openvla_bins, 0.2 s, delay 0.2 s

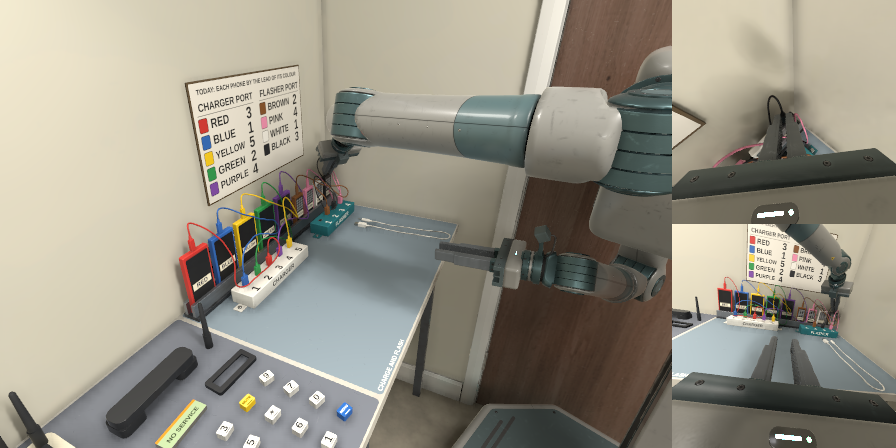R 245 62 861, -86 -13 49, 50 -41 76, 26. L -29 -184 1277, -27 33 91, 91 -21 35, 8. Base. Camera 569, -1 -89 -46

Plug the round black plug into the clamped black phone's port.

128 128 128 128 128 128 51 128 128 128 128 128 128 0 128 128 128
